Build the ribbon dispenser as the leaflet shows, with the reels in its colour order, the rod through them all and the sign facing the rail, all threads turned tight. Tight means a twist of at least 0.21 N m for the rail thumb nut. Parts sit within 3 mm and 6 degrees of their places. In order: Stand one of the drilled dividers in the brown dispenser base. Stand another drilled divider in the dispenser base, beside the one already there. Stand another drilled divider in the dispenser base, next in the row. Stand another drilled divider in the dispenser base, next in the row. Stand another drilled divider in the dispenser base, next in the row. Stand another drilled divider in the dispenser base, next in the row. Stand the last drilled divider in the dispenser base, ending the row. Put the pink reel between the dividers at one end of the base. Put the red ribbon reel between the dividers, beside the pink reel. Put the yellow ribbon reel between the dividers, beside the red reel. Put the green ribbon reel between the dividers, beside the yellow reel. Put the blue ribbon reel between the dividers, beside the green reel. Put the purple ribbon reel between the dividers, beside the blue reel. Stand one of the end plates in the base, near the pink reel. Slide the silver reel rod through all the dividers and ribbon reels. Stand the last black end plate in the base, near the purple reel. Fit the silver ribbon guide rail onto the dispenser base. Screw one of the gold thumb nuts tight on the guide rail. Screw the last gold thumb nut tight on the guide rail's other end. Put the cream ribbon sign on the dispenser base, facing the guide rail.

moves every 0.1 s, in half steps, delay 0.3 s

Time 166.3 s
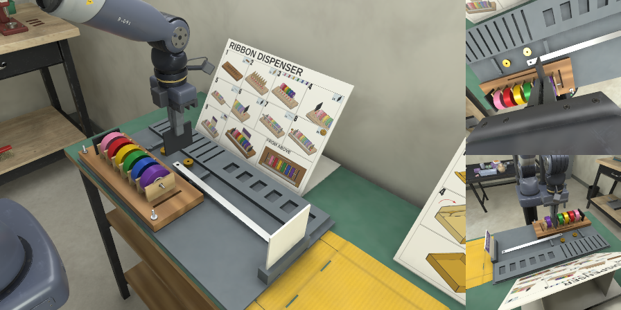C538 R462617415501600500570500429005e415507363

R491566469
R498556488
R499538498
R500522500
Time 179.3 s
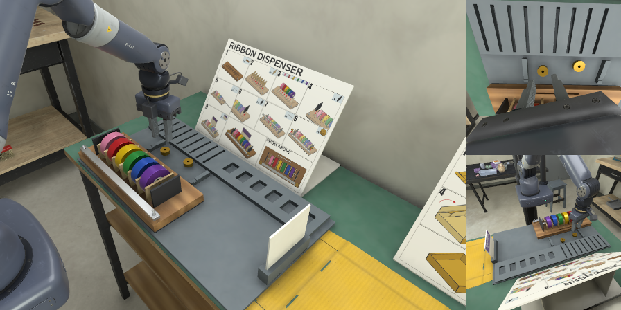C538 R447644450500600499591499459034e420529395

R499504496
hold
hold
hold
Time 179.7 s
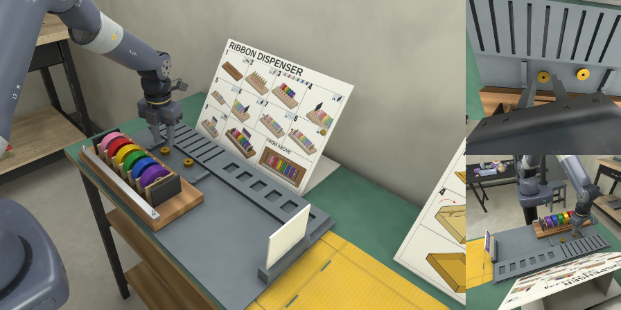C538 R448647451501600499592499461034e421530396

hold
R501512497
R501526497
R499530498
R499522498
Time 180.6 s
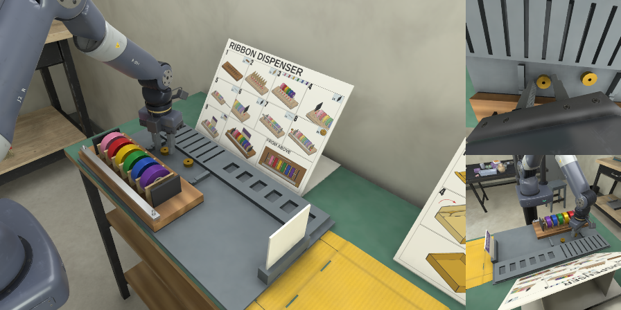C538 R448654451501600499592499461034e422534399

R501498497500500500483
hold
hold
hold
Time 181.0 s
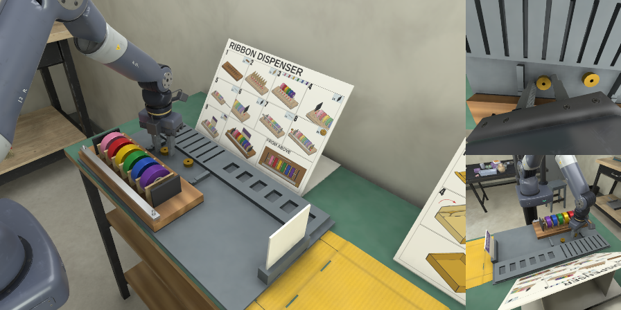C538 R448655450501600499592499461031e422534399

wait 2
R499472498
R497444499500498500500
R490418497500482500500
R482410496501460502500
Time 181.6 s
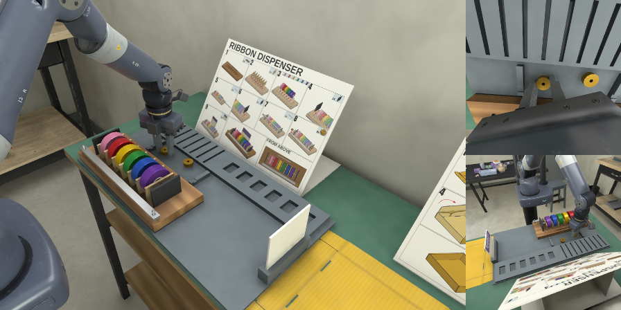C538 R448654450501600499592499461027e422533398

R468426493501432502500
R457450492500410500500
R455468493500402500500
R457476492500400500500
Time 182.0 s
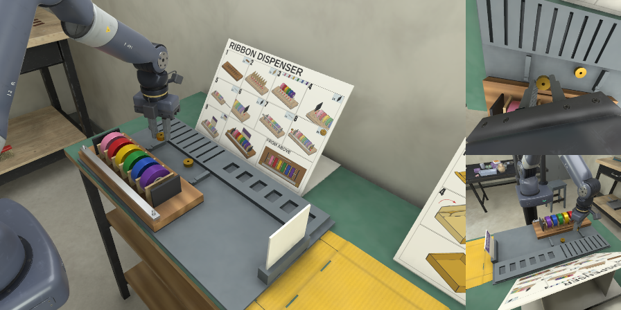C538 R445637450500600500598500482027e416523391

R456482491501400502500
R452482490499400503500
R435482490500408500500
R419484487500412500500
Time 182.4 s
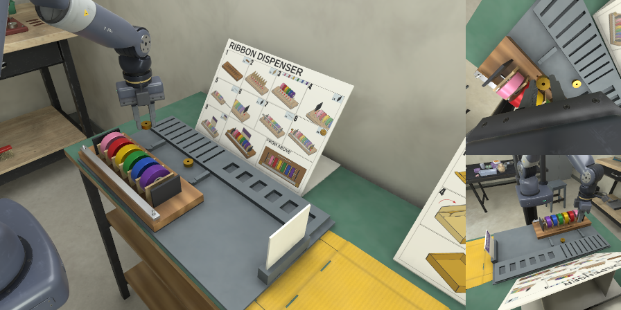C538 R435631449501600500585499553027e410518387

R413488485500412500500
R417494488501410502500
R432500489501408502500
R449504489501404502500
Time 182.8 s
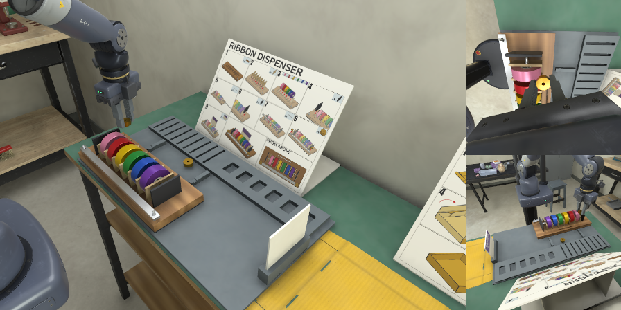C538 R420628446501600500530500595027e402514384

R456508491501400502500
R457510494501400502500
R455520493500400500500
R454528491502406499500
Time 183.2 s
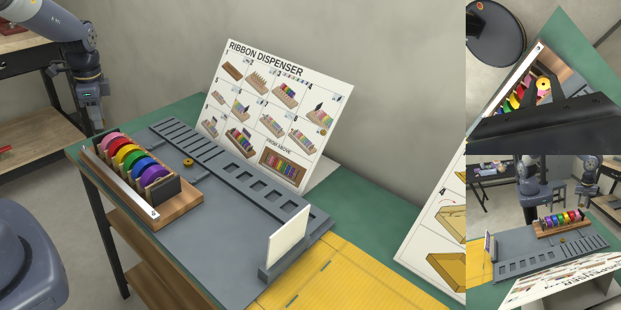C538 R406628444500600500460500592027e396513382

R465536492503428501500
R478538493501452502500
R492530496501476502500
R499518496
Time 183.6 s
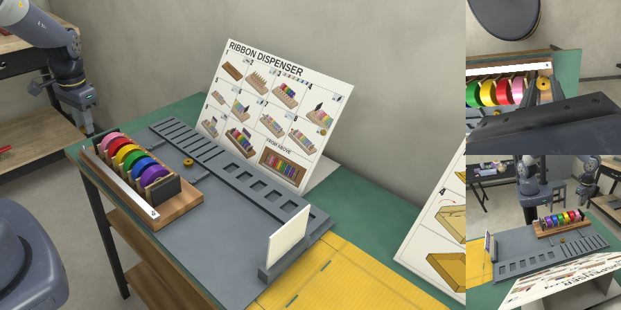C538 R396634443500600501410500543027e393514385

R501508497
R501504497
hold
R501500497
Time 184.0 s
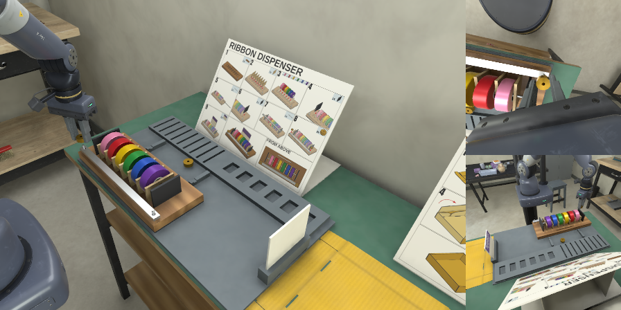C538 R394640442499600501404499528027e392516388

hold
hold
R499506498499498498500
R497512499
R499514498
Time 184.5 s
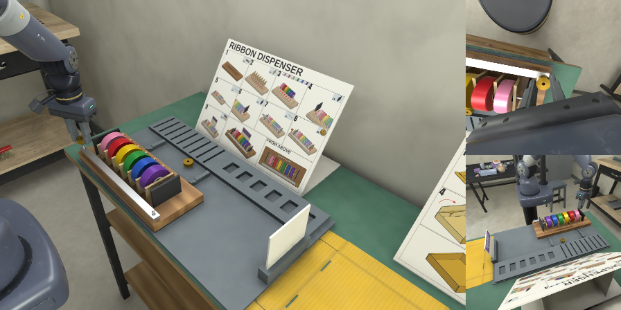C538 R394640442499600501404499528027e392516388

R501512497
R501510497
R499508498
hold
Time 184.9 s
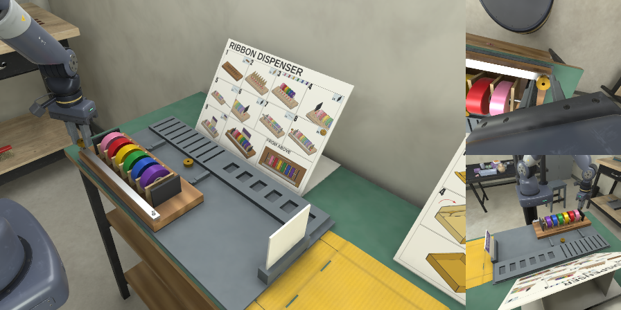C538 R394643442500600500404500527027e392518391

R501502497
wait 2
R501502497500550500500
R501502497500600500500
R501502497500618500500
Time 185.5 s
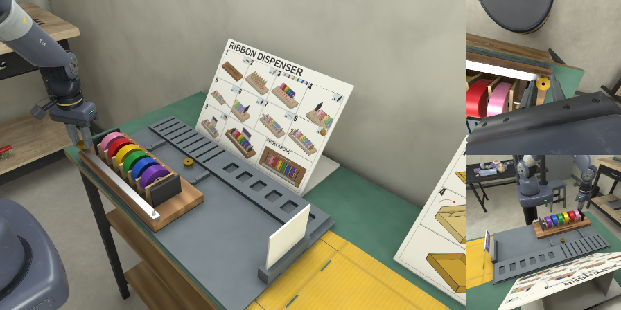C538 R394644442500600500404500527027e392518391

R501502497500618500500
R501502497500620500500
R501502497500620500500
R501502497500620500500
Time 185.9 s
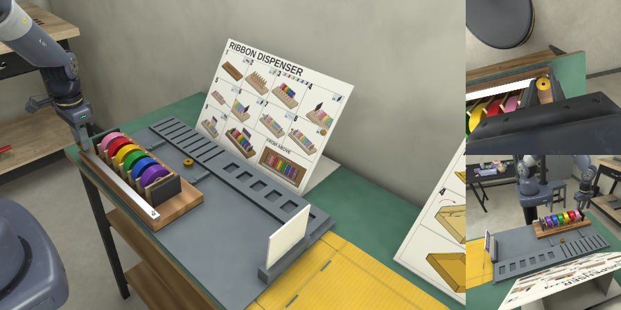C538 R394644442500600501444499583027e392518391

R501502497500620500500
R501502497500620500500
R501502497501620502500
R501502497501620502500
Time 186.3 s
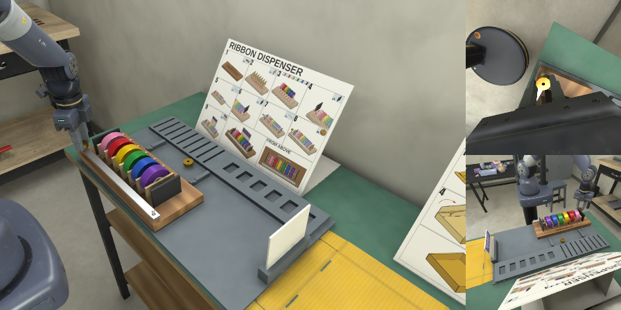C538 R394644442501600501530499595027e392518391

R501502497500620500500
R501502497500620500500
R501502497501620502500
R501502497501622502500
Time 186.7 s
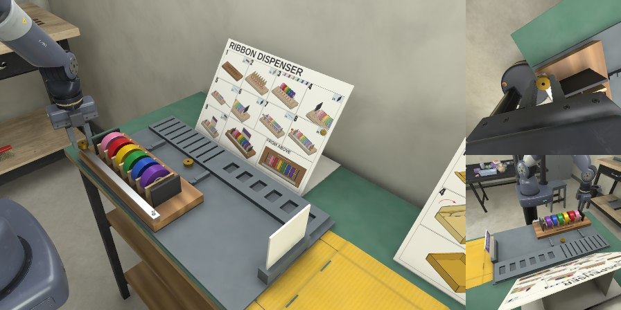C538 R394644442500600501593499537027e392518391

R501502497500620500500
R501502497500620500500
R501502497501620502500
R501502497501620502500
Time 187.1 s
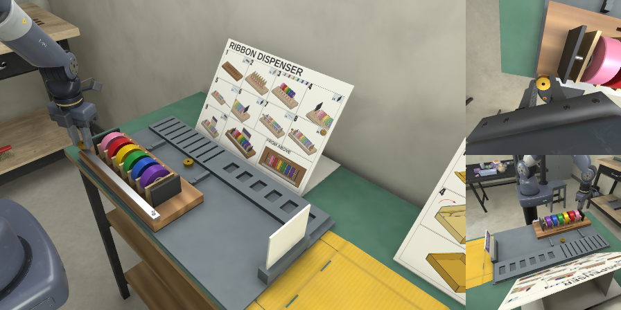C538 R394644442500600501586500450027e392519391

R501502497500620500500
R501502497500620500500
R501502497500620500500
R501502497500622500500
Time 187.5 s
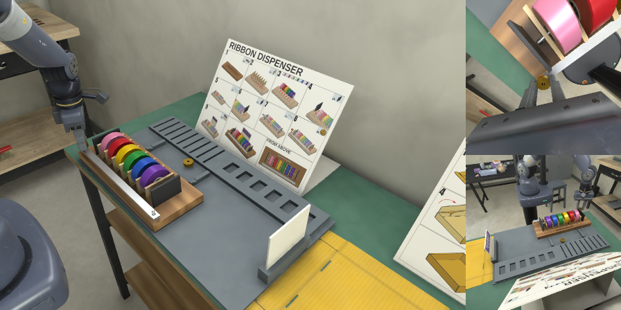C538 R394644442500600501515500401027e392519391

R501502497500620500500
R501502497500620500500
R501502497502612499500
R501502497502570499500
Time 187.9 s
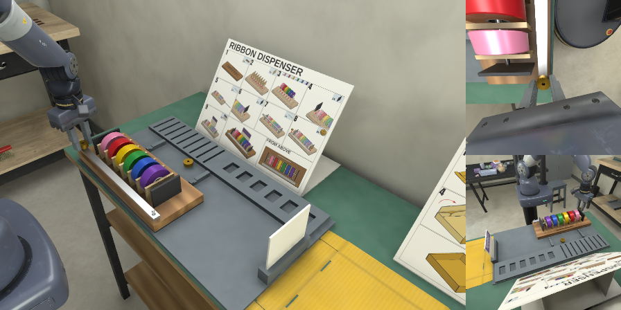C538 R394644442500600500432500427027e392519391

R501502497500526500500
hold
hold
R501502497500500500510
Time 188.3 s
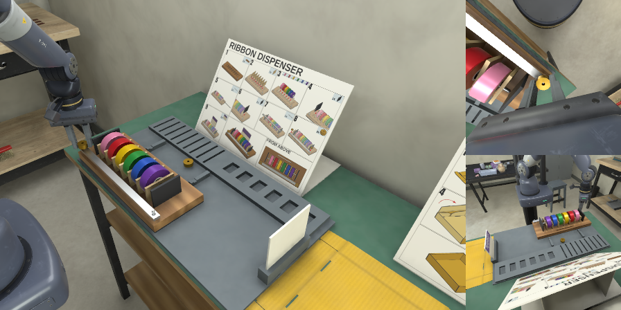C538 R394644442501600501402501482027e392519391

R501502497500500500508
hold
hold
R499498498500492500500
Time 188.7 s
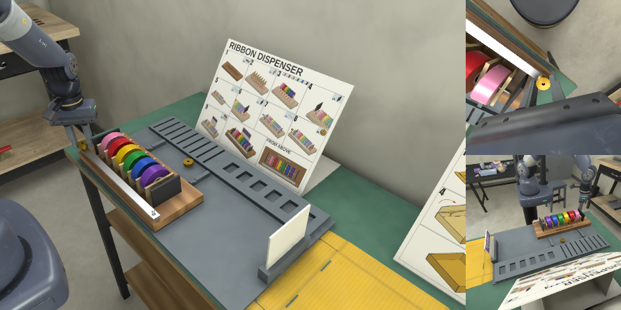C538 R394645442501600501402501482031e392519392

R499494498500450500500
R501492497500406500500
R501494497500386500500
R501498497500382500500
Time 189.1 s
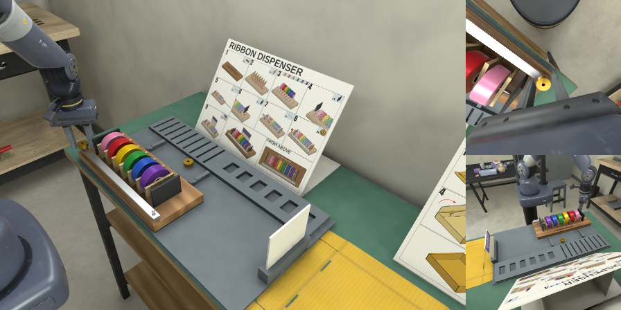C538 R393645442501600500403501475035e392519391

R499498498500382500500
R501498497500382500500
R501498497500380500500
R501500497500382500500
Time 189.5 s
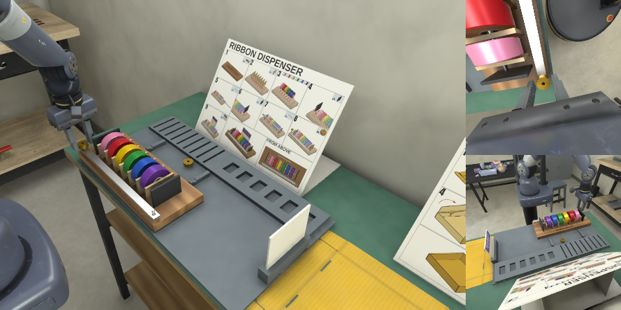C538 R394644442501600501454501411035e392518391

R500500500500382500500
R499498498500382500500
R501498497500382500500
R501498497499380498500
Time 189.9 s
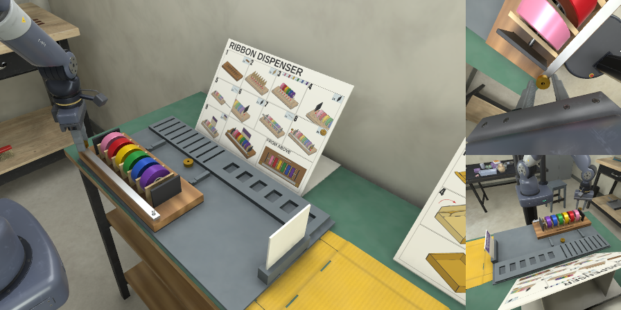C538 R394644442500600501541501409035e392518391

R502498499499382498500
R499498498500382500500
R501500497500382500500
R501498497500380500500
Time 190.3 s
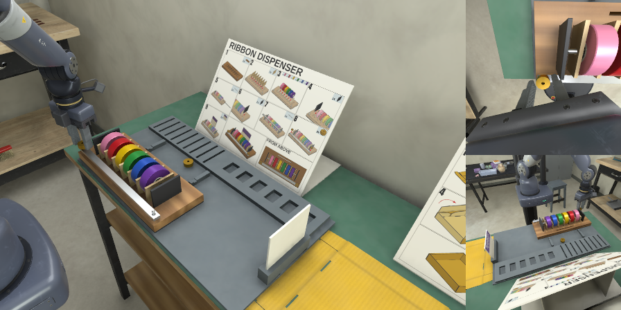C538 R394644442501600501597500475035e392518391

R501498497500380500500
R501498497499384498500
R501498497499384498500
R499498498500382500500
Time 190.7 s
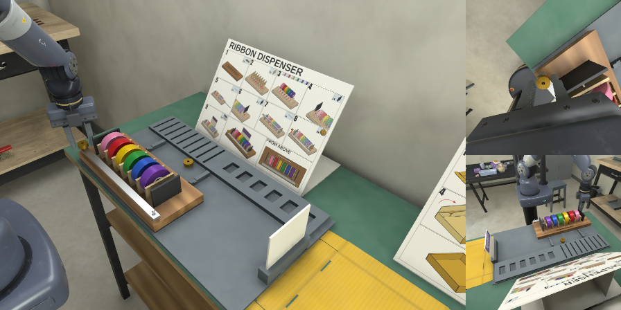C538 R394644442500600501579500561035e392518391

R499500498500380500500
R501500497500380500500
R502502499500382500500
R502502499500392500500
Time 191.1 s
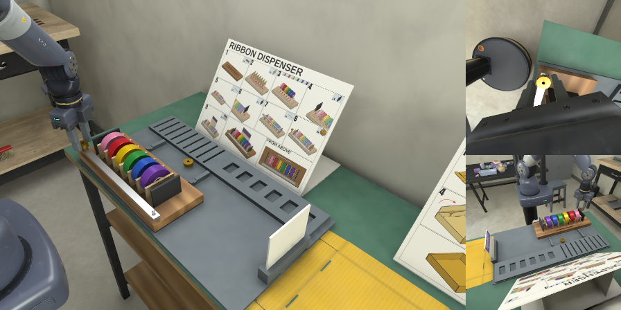C538 R393644442500600500515500599035e392518391

R501502497500432500500
R499500498500474500500
hold
hold
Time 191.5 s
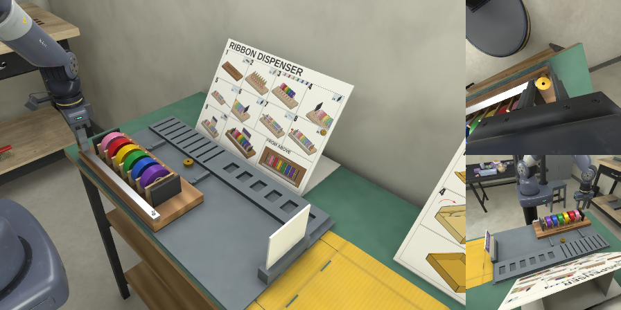C538 R394644442500600500434500575035e392518391

R501498497502502499478
hold
R501498497500500500500
hold
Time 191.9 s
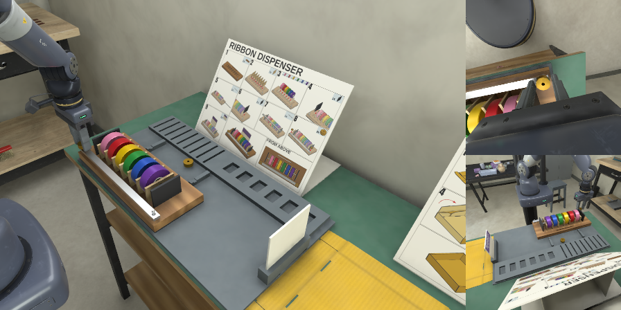C538 R393644442500600500425500567035e392518391

R501500497500508500500
R501500497500550500500
R501500497500594500500
R501498497501614502500
